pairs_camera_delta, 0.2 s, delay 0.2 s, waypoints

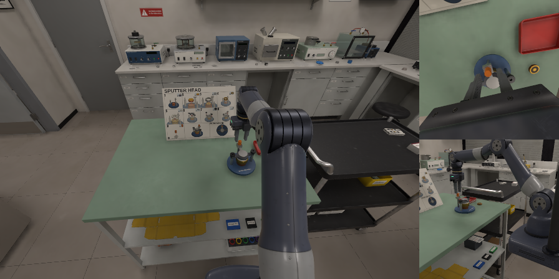R 151 -5 799, 0 76 65, 98 -14 16, 35. Base. Head 3 40. Camera 649, 0 -76 -65

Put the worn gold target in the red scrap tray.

position x=+66 y=+8 z=-19 rotation rx=+1.4 ry=+8.6 rz=+7.2 grip=+17 | base forward=+0 left=+0 turn_left=+0.0
